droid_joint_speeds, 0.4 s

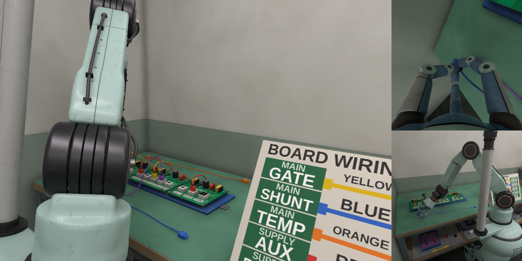R joints -53 32 117 120 24 24, 232 538 70, -1 73 -68, 0 -68 -73, 5, tips 0 -4 140, 13 3 144, -13 3 144. Torso joints 243. Base. Camera -265 -402 401, 77 61 -19, 63 -78 1

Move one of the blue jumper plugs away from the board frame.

[-0.05, 0.21, 0.03, 0.15, 0.16, -0.36, 0.80, 0.000, -0.003, 0.003, -0.002, 0.002, -0.003, 0.000, 0.000, 0.000, 0.000, 0.000, 0.000, 0.000]
